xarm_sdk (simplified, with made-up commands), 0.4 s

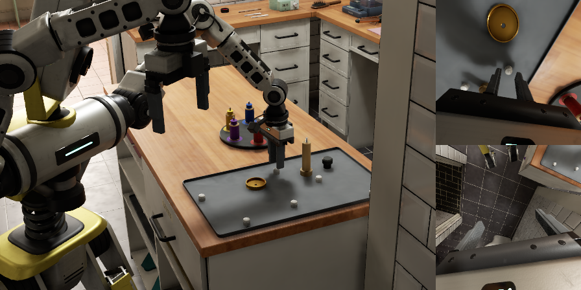R 404 5 432, 0 0 -100, 0 100 0, 110. L 240 573 43, 0 0 -100, -90 44 0, 30. Base. Camera 1071 -747 848, -56 71 -43, 80 60 -5
right.set_servo_cartesian([403.5, 4.7, 431.8, -180.0, 0.0, 180.0])
right.set_gripper_position(850)
left.set_servo_cartesian([239.5, 572.7, 43.3, 179.8, 0.2, -116.3])
left.set_gripper_position(231)
base.move(0.0, 0.0, 0.0)

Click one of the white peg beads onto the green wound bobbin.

left.set_servo_cartesian([239.3, 572.9, 20.0, 179.8, 0.2, -116.3])
base.move(-0.1, 0.0, 0.0)
